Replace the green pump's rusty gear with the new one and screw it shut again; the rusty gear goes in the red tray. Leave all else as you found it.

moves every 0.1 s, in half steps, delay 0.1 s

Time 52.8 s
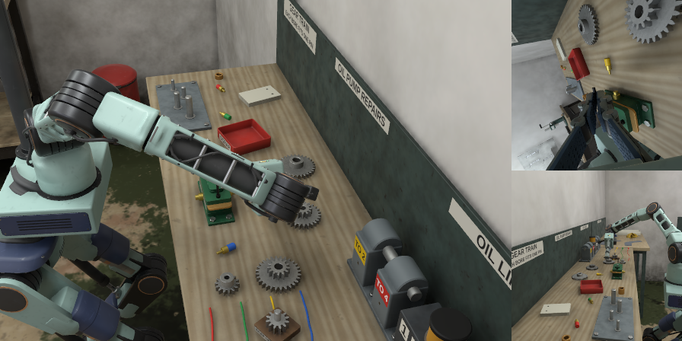C536 R497676485481550584511587451004e432607444

R500504500
R502506499
R500506500
R498504501
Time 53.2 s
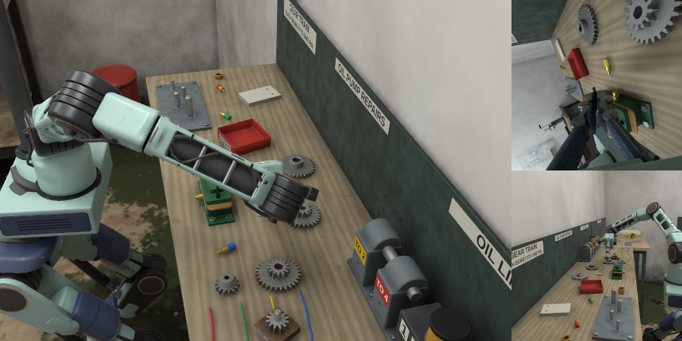C536 R497676485481550584512587451004e432607444

R498504501
R501504502
R501506502
R500506500
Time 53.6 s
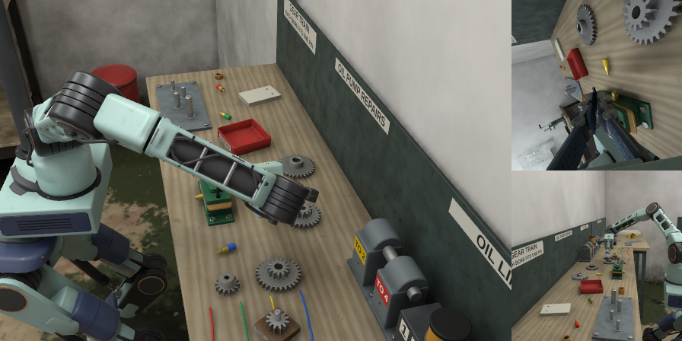C536 R497677485481550584511587451004e432608444

hold
hold
R500500500
R498498501500502497500
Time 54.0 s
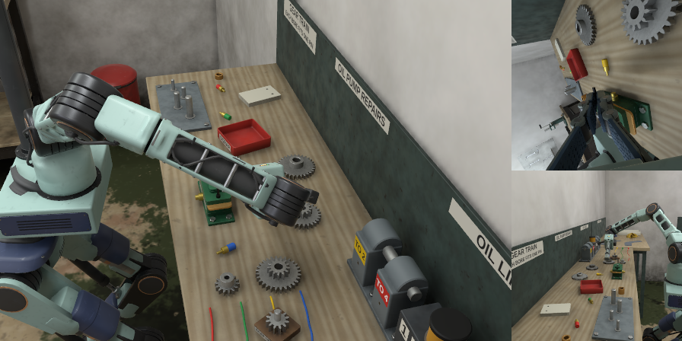C536 R497678485481550585511587451004e432608444

R497500500
hold
R499502498
R502504499
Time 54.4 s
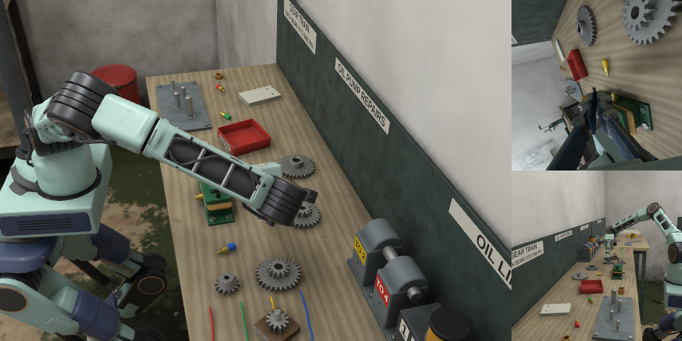C536 R497677485482550585511587452004e431607444

hold
hold
R500502500
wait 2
R500502500499500498520
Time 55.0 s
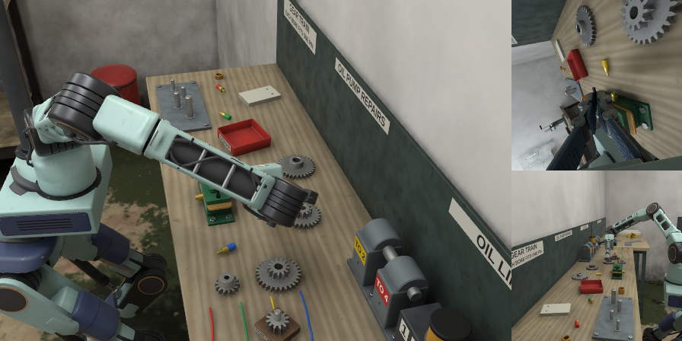C536 R497678485482550585511587452004e432608444

hold
hold
R500500500
hold
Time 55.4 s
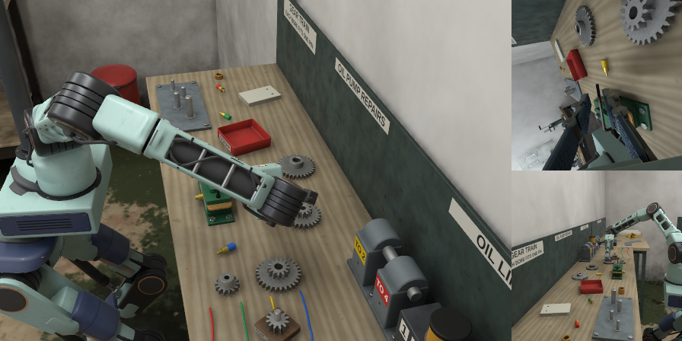C536 R497678485482550585511587451026e432608444

hold
R500492493494500499500
R501480482483498498500
R497476480469498496500
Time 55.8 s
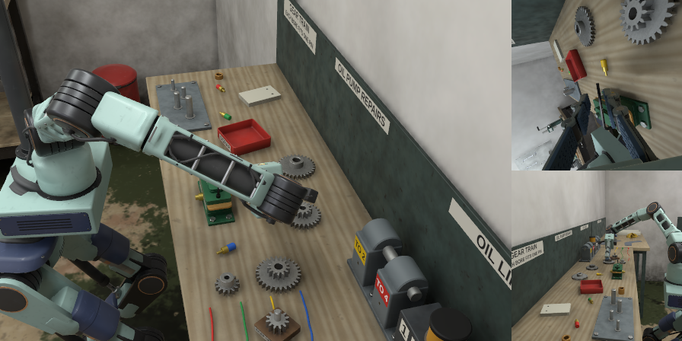C536 R497677483482553583512585448026e431607444

R486480488458498494500
R476486498450496493500
R472492503448496494500
R473496508448498494500
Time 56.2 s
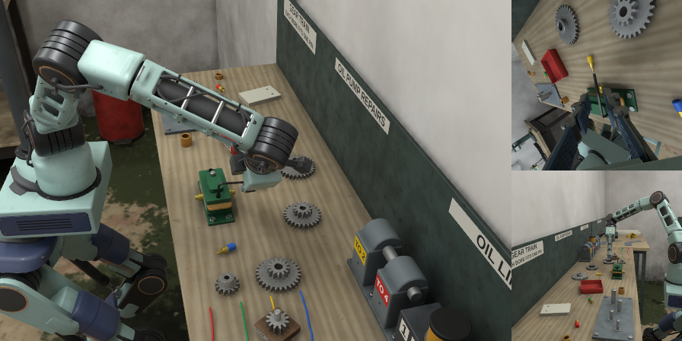C536 R494673481483578561517563424026e426592456

R473496508450498493500
R472496509450496493500
R472496509450496493500
R470498507452498493500
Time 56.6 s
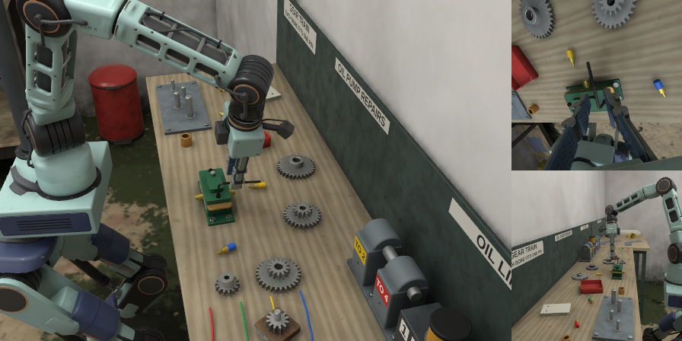C536 R488672483487596526521528406026e416576477

R469498508455500494500
R475498506468498494500
R487498502486498498500
hold
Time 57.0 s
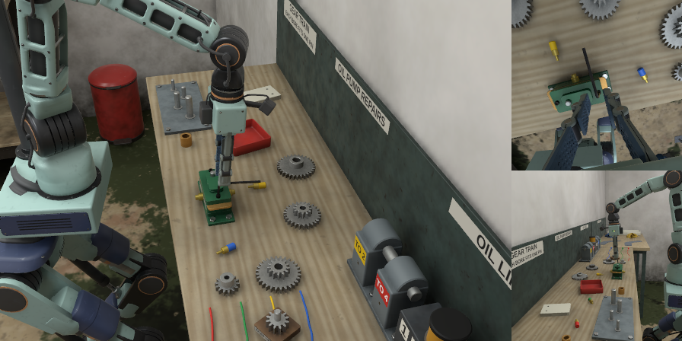C536 R482671485492600498523500403026e407569495

R502502499
hold
R503508500500500503492
R504518499499500506500
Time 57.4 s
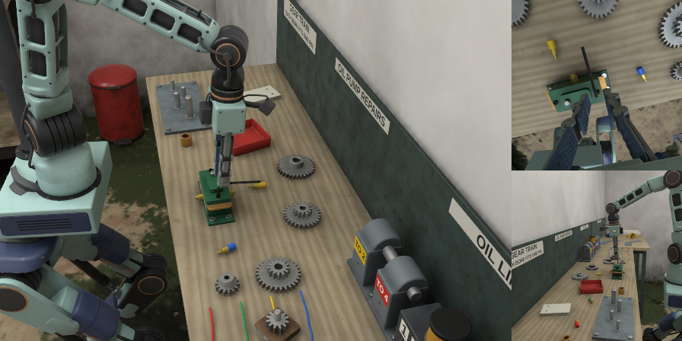C536 R482672484491600498522500403026e407569495

R504526499498500507500
R500526500
R498520501e508504484
Re502502489
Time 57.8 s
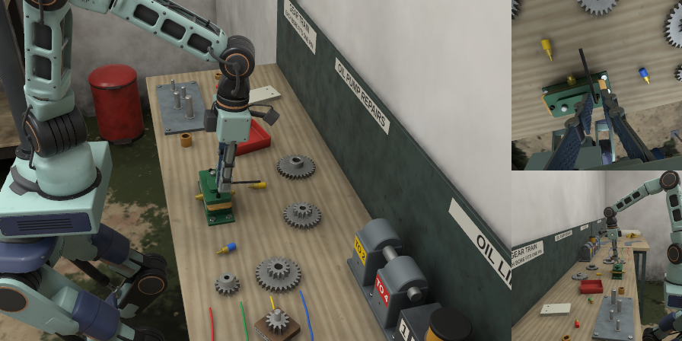C536 R482677484487599496523499403018e411570491

hold
hold
R499500498501500502482
hold
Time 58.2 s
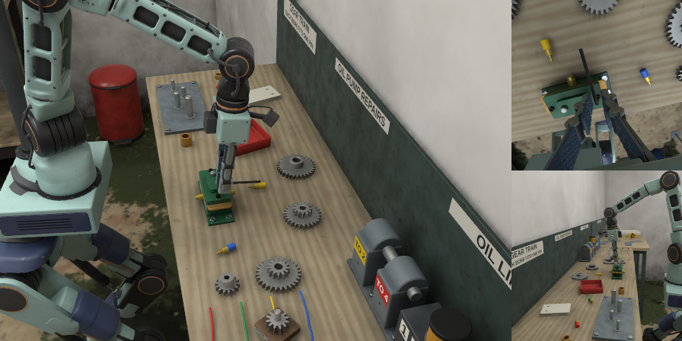C536 R482677485487599497523500403018e411571490

hold
hold
hold
hold
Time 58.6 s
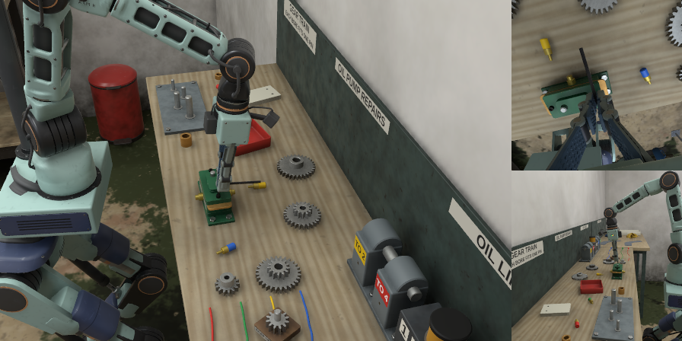C536 R482678484487599497522500403004e412571489

R500500500500500497500
R497500500504500485500
R494502499505500474500
R496502498503500480500
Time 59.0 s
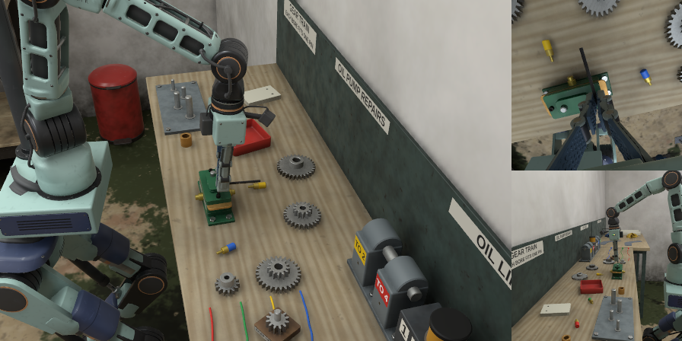C536 R482677484494600499522500403004e409570492

R499502498501500494500
hold
hold
R500502503500458500500
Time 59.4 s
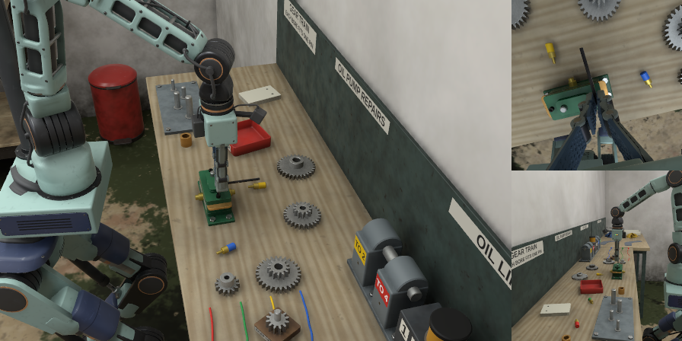C536 R481677484500600500522500403004e403568497

R498500507500416500500
R495500506500402500500
R495500506500400500500
R494500505500400500500
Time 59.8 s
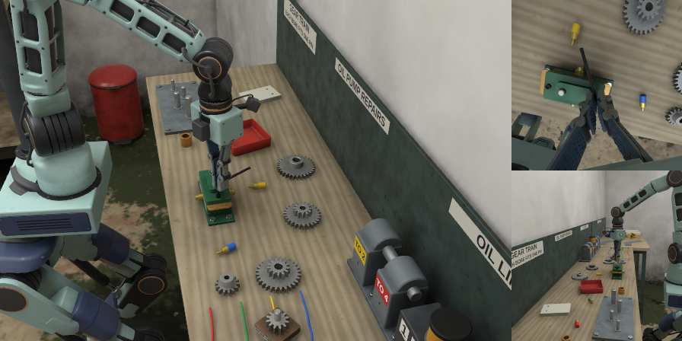C536 R480677485501600500573500432004e403568498

R492500503498400501500
R492502503498400501500
R493502500500400500500
R492502499501400502500
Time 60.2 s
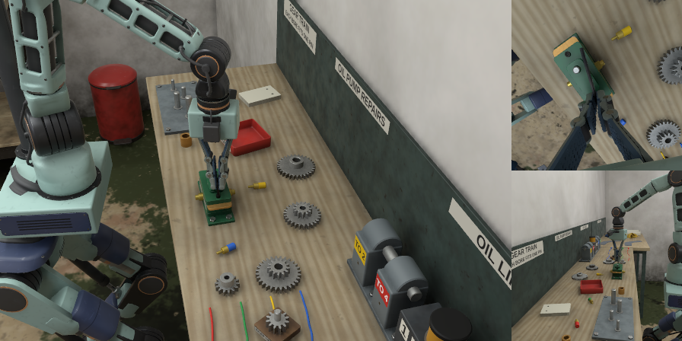C536 R479677486500600500600500501004e402567500

R493502498500402500500
R492502496500402500500
R494500495500408500500
R496494498498448501500
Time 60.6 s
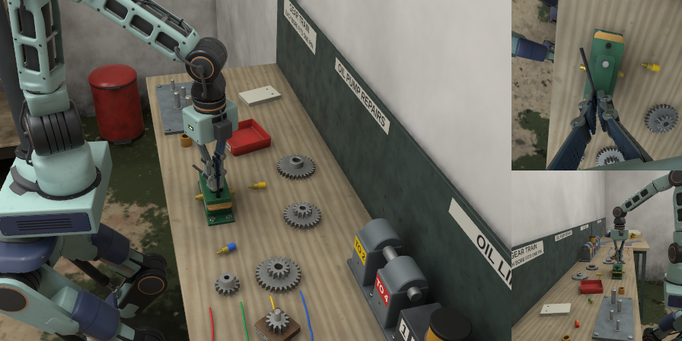C536 R478677485501600500572499569004e400567501

R500488500498500501500
R502488503500554500500
R506496505500596500500
R508500504500612500500
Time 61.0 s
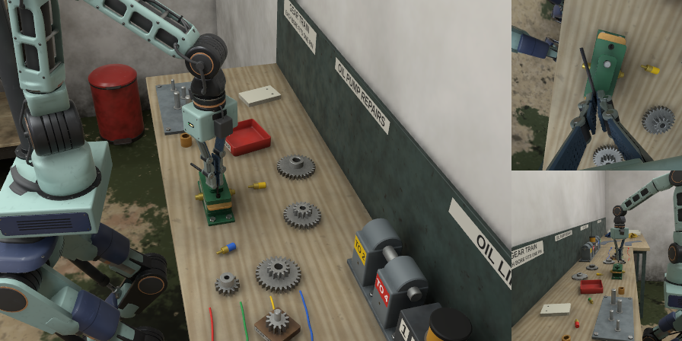C536 R478675485500600500581500558004e400567502

R508500501500614500500e507502482
R510500500502614499500
R509500498502616499500
R509500498501614502500
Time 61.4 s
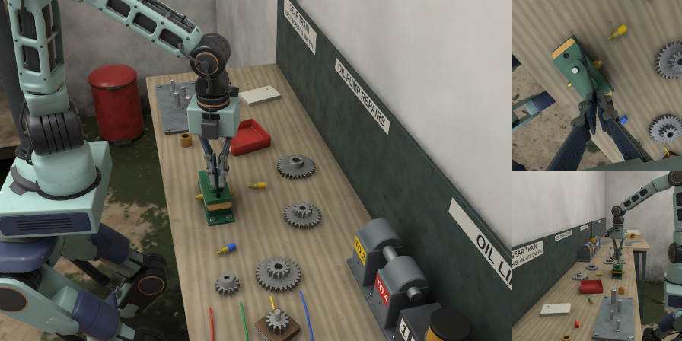C536 R480675486501600500597499475004e401567500

R506500495501616502500
R505500494500616500500
R504500492500614500500
R503500490500614500500
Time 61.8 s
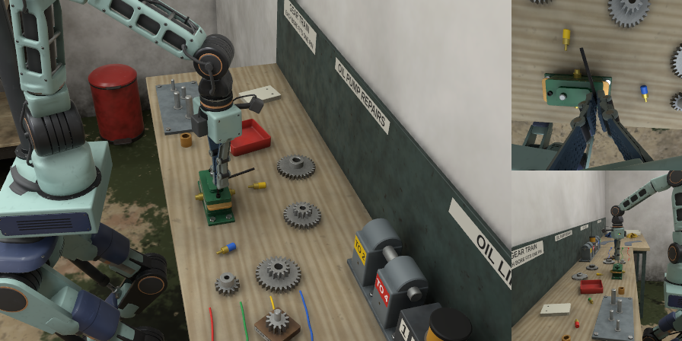C536 R481675485500600500543500410004e402568499

R500502490500616500500
R500500493500616500500
R497500492500616500500
R495500494500614500500
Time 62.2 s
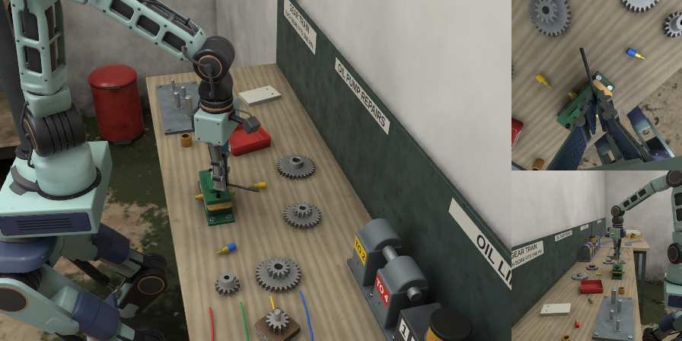C536 R481676483500600500458500409004e403568499

R494500495500614500500
R492500496500614500500
R492502496500614500500
R492500499500614500500
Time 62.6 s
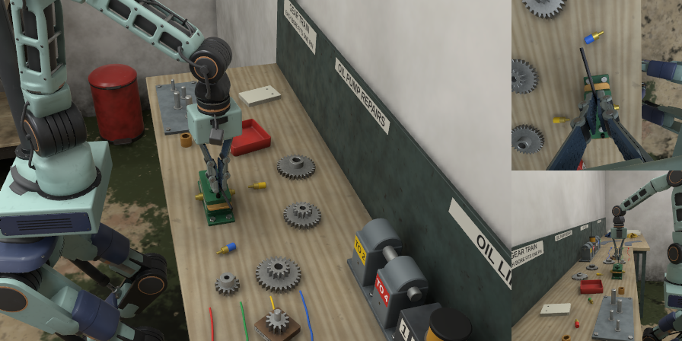C536 R479676482500600500403500475004e402567500

R493500500500614500500
R492500503500614500500
R494500505500614500500
R493500508500616500500
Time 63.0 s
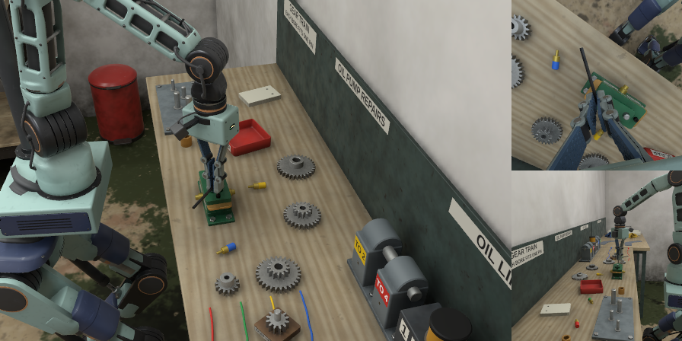C536 R478676482500600500418500558004e401567502

R495500506500608500500
R498500504500564500500
R500500500500524500500
hold
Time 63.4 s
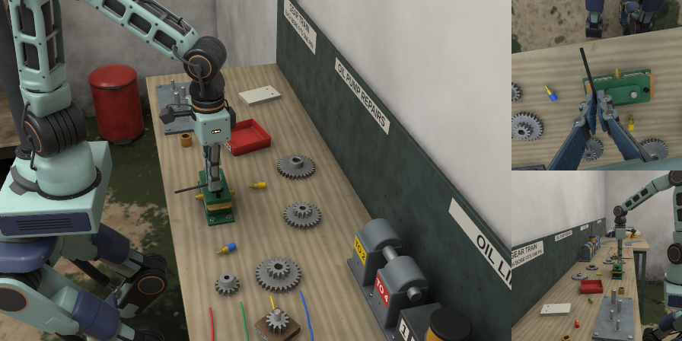C536 R477676483500600500467500595004e400567503

R500500500
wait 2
R500500500501500502500
R500502500
hold
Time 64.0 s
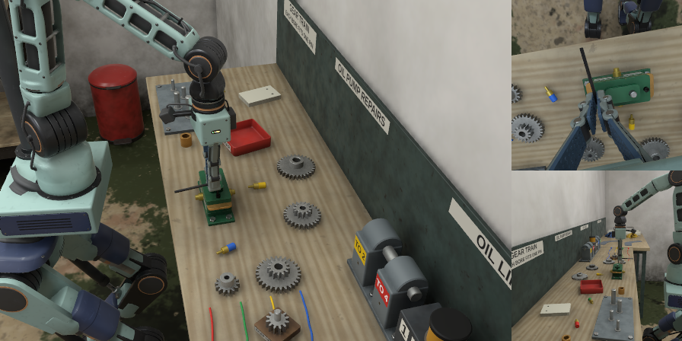C536 R477676483500600500468500595004e401567503

R500506500
R500508500499500498500
hold
hold
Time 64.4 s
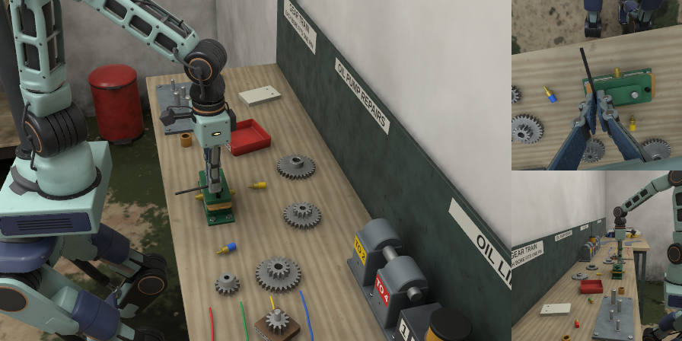C536 R477677483500600500468500595004e401567503

hold
R500500497500452500500
R504500495500402500500
R505500494500386500500
R506500495498384501500
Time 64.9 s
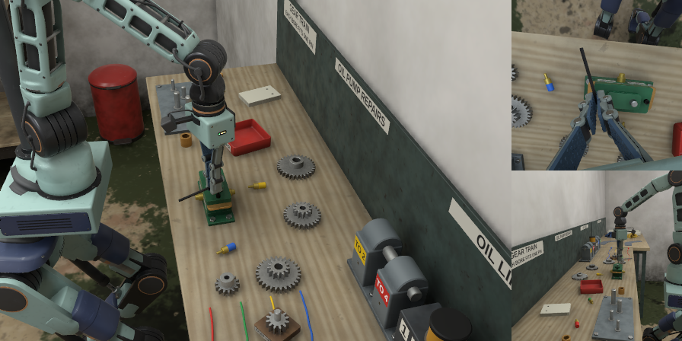C536 R477677482500600500436500577004e401567502

R508500497498382501500
R509500498500382500500
R507500500500384500500
R508500501500384500500
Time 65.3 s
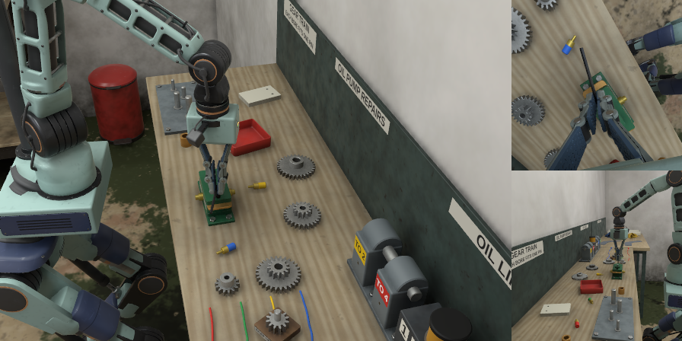C536 R479677482500600500400500499004e403567501

R507500502500384500500
R506500505500384500500
R505500506500384500500
R505500506500382500500e500500490
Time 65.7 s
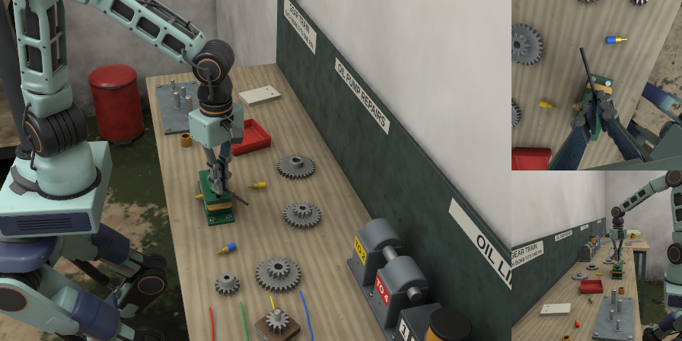C536 R481677482500600500437500423004e404568500

R502500506500384500500
R500500507500384500500
R499500508500384500500
R498502507500384500500
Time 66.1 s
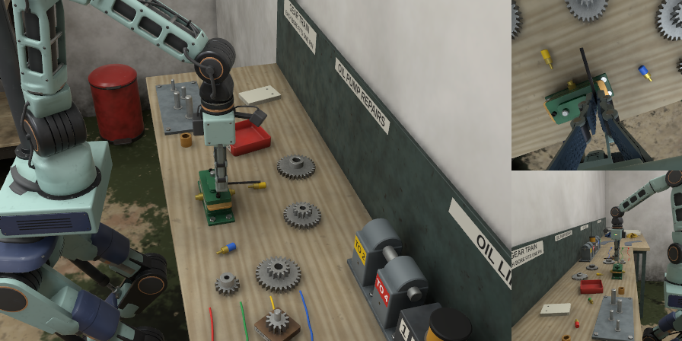C536 R481677484500600500521500402004e404568499

R495502506500384500500
R494500505500384500500
R492502503500382500500
R491502502500384500500
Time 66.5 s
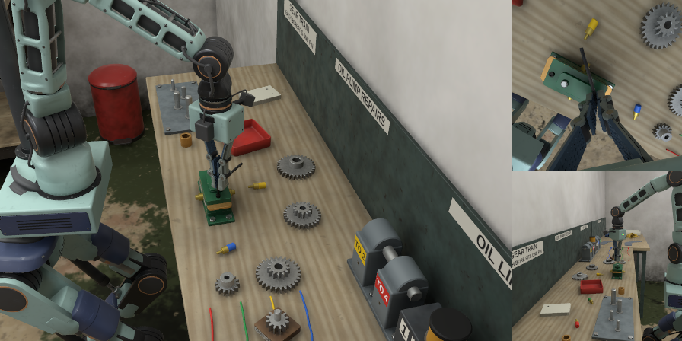C536 R480677486500600500589500454004e403567500

R493502500500386500500
R492502499500384500500
R492502496500384500500
R494500495500392500500
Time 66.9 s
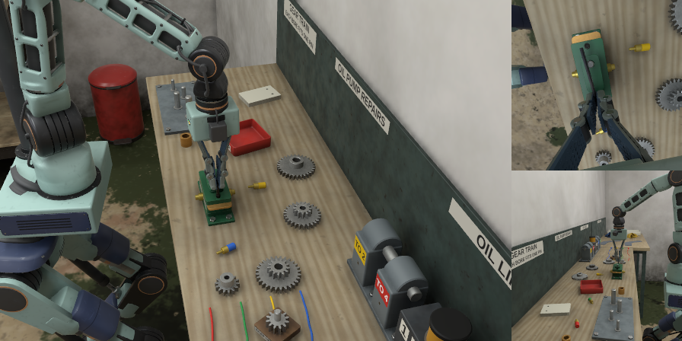C536 R478677486500600500592500540004e401567501

R498494497498440501500
R500488500498496501500
R502490503500554500500
R506496505502596499500
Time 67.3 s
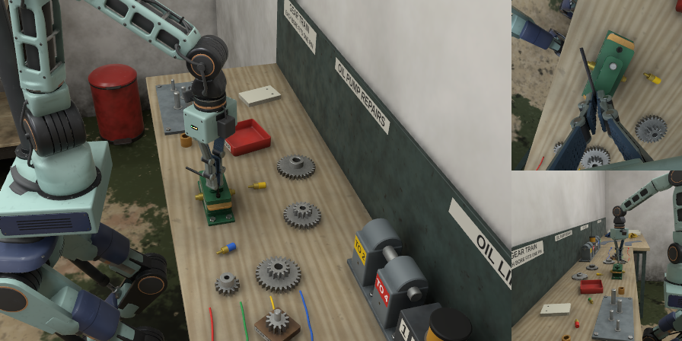C536 R477676485500600500565501576004e400567502

R508500504500612500500
R508500501500614500500
R510500500500614500500
R509500498500616500500e506502485
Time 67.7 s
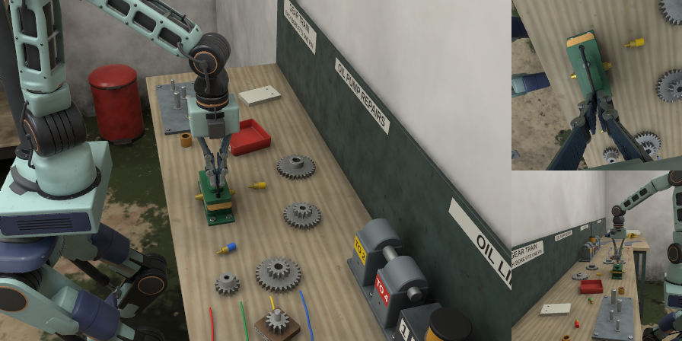C536 R479675486500600500600500508004e401567502

R508500497500616500500
R505500494502614499500
R506500495502614499500
R504500492500616500500
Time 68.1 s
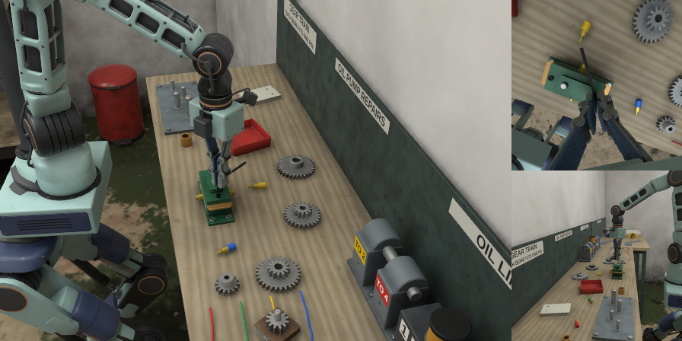C536 R481675485500600500570500429004e402567500

R501500492500614500500
R500502493500616500500
R498502491500614500500
R498500491500614500500
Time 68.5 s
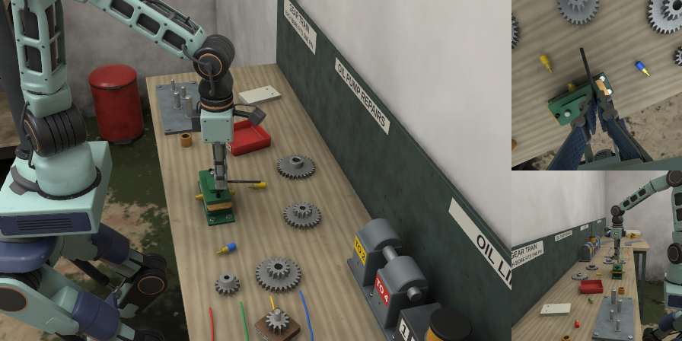C536 R481675483500600500490500401004e403567500

R495500494500616500500
R494500495500616500500
R492500496500616500500
R490500497500612500500
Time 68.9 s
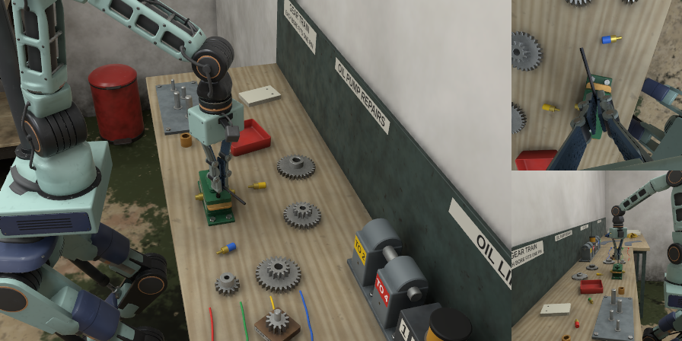C536 R480676482500600500416500445004e403567500

R492500499500614500500
R493500500500614500500
R492500503500614500500
R492500506500614500500
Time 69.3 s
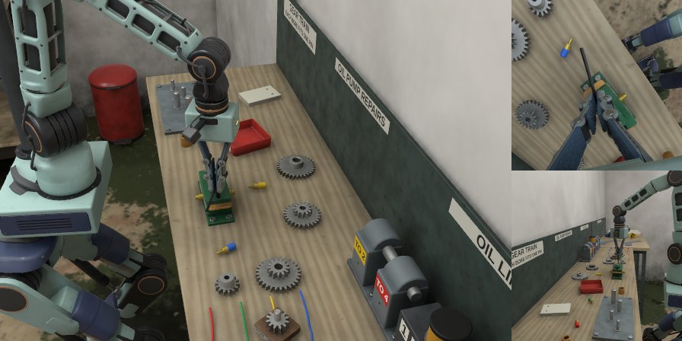C536 R478676481500600500404500529004e402567502

R493500508500616500500
R496502508500608500500
R498506504500566500500
R500510500500522500500
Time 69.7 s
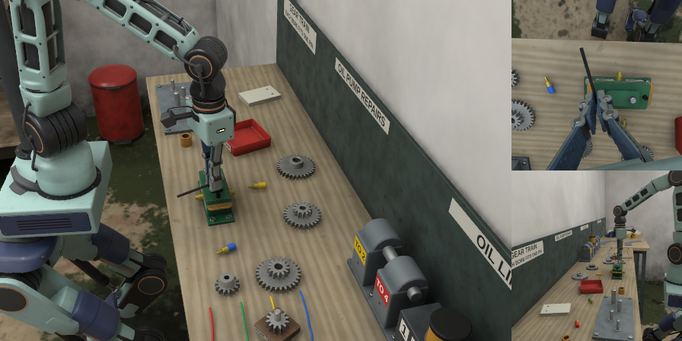C536 R477676483500600500459500591004e401567503

hold
hold
hold
R502502496500450500500
